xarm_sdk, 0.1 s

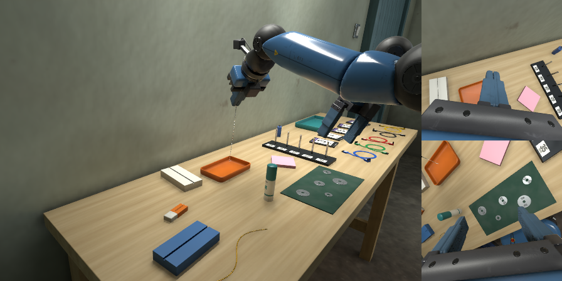R 493 -10 958, 32 19 -93, -19 -95 -26, 94. L 731 140 1021, 68 -20 -71, -28 -96 0, 0. Camera 135 674 1167, 76 -57 -32, -59 -81 3
right.set_servo_cartesian([492.8, -10.5, 957.5, -164.3, -15.4, -15.8])
right.set_gripper_position(850)
left.set_servo_cartesian([730.6, 140.3, 1021.1, -179.6, -44.9, -16.8])
left.set_gripper_position(3)

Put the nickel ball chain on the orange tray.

left.set_servo_cartesian([730.9, 141.7, 1003.3, -180.0, -44.3, -16.5])
left.set_gripper_position(0)
